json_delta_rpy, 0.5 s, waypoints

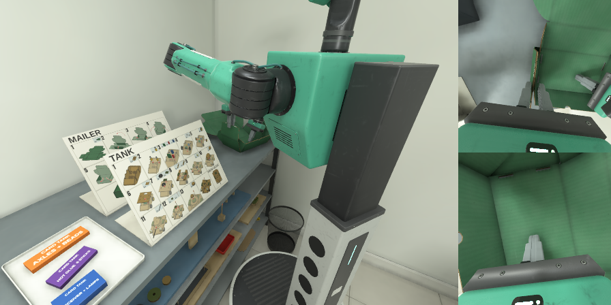R 647 -124 17, -2 36 -93, 97 25 8, 0. L 608 37 149, 0 3 -100, 22 -98 -3, 16. Base. Camera -410 548 547, 80 -40 -45, -43 -90 3

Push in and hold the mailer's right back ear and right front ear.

{"right": {"position": {"x": -3.7, "y": 1.1, "z": -16.0}, "rotation": {"roll": -0.3, "pitch": 0.9, "yaw": 0.1}}, "left": {"position": {"x": 18.4, "y": -31.0, "z": -5.0}, "rotation": {"roll": -5.5, "pitch": -11.5, "yaw": -41.1}, "grip": 0.11}, "base": {"forward": 0.0, "left": 0.2, "turn_left": 0.0}}
